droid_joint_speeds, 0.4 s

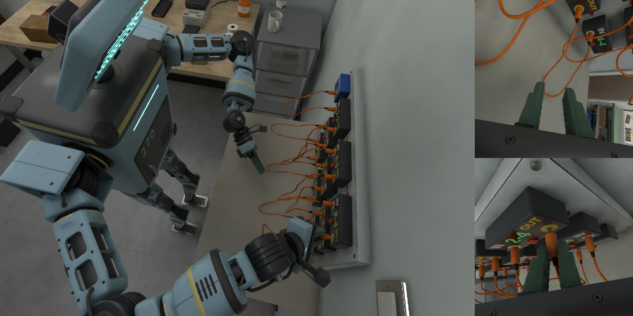R joints 96 49 -79 90 83 -47 55, 633 -219 287, 65 45 -61, 1 -81 -59, 13. L joints 87 37 -108 120 5 -43 144, 458 22 104, 64 -58 -50, 0 -66 76, 25. Torso joints 512. Base. Camera 449 -366 896, -10 46 -88, 98 22 0

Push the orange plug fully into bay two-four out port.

[-0.01, -0.10, 0.02, -0.18, 0.06, 0.00, -0.12, 1.00, 0.00, 0.00, 0.00, -0.01, 0.01, 0.01, 0.00, 0.78, 0.000, -0.001, 0.000, -0.001]
